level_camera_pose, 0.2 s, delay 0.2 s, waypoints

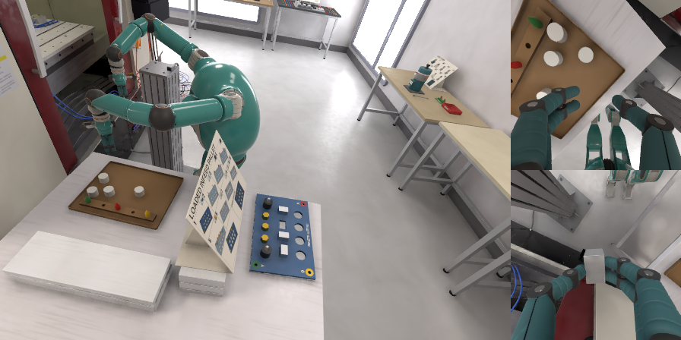R -593 772 1299, 1 100 0, 49 -1 -87, 23, tips 0 -21 145, 12 18 146, -12 19 146. L -522 797 925, 0 100 2, -45 -1 89, 46, tips 0 32 145, 12 -31 147, -12 -31 146. Base. Camera 969, 10 67 74, 99 -15 0
R352693575501600500549499413023t500500500i500500500m500500500 L370699481500600502455499589046t500500500i500500500m500500500 B500500500

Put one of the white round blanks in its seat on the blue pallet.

R352693575500600500549500413008t500516494i500487495m500489496 L360718469500600501452499588046
